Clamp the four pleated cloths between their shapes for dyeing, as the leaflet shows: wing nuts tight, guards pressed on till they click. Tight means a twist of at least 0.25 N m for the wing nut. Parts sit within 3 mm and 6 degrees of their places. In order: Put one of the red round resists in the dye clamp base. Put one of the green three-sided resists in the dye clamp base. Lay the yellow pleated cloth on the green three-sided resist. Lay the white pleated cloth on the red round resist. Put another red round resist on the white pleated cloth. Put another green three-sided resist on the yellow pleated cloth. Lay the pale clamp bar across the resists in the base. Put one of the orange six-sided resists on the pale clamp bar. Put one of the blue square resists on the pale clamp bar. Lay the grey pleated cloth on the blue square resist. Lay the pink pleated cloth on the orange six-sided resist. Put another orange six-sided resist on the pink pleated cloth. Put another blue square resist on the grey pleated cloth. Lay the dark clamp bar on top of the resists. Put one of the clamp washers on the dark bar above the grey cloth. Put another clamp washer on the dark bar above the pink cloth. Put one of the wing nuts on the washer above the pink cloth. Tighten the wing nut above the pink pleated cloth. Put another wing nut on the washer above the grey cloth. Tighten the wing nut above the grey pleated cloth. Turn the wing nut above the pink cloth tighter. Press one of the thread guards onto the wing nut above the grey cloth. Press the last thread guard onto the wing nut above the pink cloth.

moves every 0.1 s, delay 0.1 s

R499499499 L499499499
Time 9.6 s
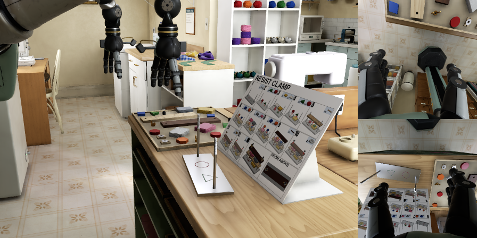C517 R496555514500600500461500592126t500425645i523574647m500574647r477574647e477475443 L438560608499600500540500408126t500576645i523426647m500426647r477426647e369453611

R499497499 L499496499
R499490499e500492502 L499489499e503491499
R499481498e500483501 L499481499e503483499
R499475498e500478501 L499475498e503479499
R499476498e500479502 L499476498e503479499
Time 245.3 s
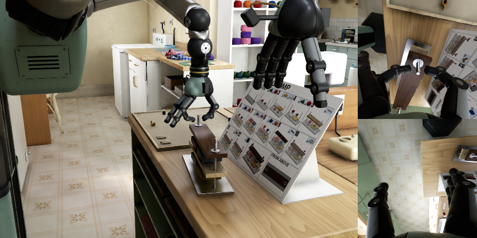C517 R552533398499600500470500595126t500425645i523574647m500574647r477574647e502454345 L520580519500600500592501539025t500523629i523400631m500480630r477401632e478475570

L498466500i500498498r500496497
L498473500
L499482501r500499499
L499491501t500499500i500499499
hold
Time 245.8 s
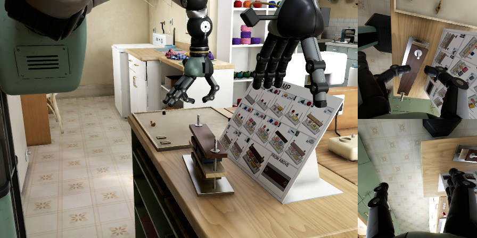C517 R552533398499600500470500595126t500425645i523574647m500574647r477574647e502454345 L519569519499600500592501539026t500523629i523398630m500479630r477398630e474468570

L499499500
Lr500498498
hold
Lt500502502m500498502
Lt500513511m500487511
Lt500530517m500468517
Lt500543515m500459515
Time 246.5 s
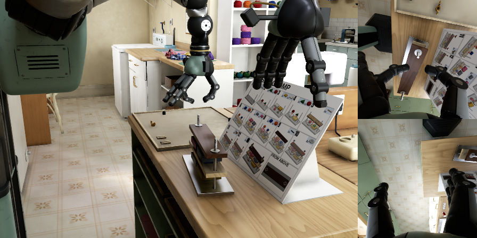C517 R552533398499600500470500595126t500425645i523574647m500574647r477574647e502454345 L520569518499600500592501539061t500538642i523398629m500460645r477399631e475468570

Lt500543507m500463507
Lt500529500
Lt500516497m500487498
Lt500506498
Lm500496499
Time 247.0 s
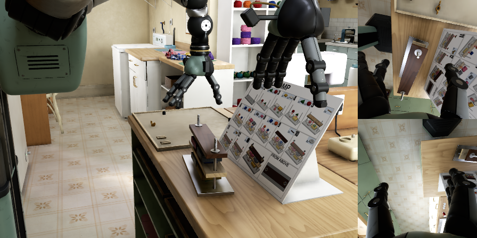C517 R552533398499600500470500595126t500425645i523574647m500574647r477574647e502454345 L519569518499600500592501539126t500574645i523398629m500428647r477399631e475468570

L499501504t500497500m500503500r500498498
L499505510500501500500t500493500m500507500
L500512520500502501500t500490500m500510500
L501520533500502501500t500490499m500510499
L501526543499503502500t500491499m500510499
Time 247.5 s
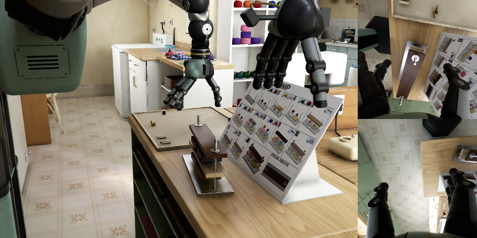C517 R552533398499600500470500595126t500425645i523574647m500574647r477574647e502454345 L520575526498600500593502537111t500565645i523398629m500437647r477400631e473471574

L501531550499503502500t500492500m500510500
L502534550499503502500t500493500m500511500
L501537547500503502500t500494500m500511500
L501537537500503501500t500493500m500511500e499527507
L501536524500502501500t500493500m500511500
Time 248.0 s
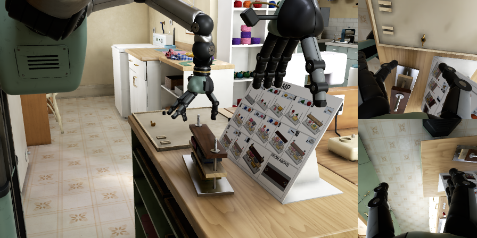C517 R552533398499600500470500595126t500425645i523574647m500574647r477574647e502454345 L522594551493600498595507531085t500556645i523398629m500453647r477400631e469483581

L499530513t500492500m500512500
L499519504t500491500m500512500
L499510500t500491500m500512500
Lt500491500m500512500
Lt500491500m500512500
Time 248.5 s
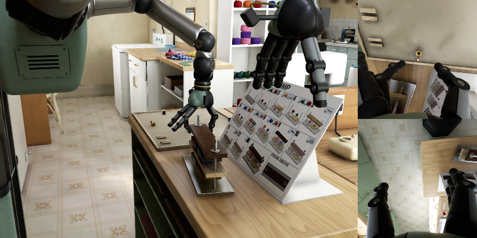C517 R552533398499600500470500595126t500425645i523574647m500574647r477574647e502454345 L522604554493600498595508530058t500545645i523398629m500469647r477400631e470490580

Lt500491500m500512500
Lt500490500m500507500
Lt500489500m500506500
Lt500488500m500504500
L499499499t500488500
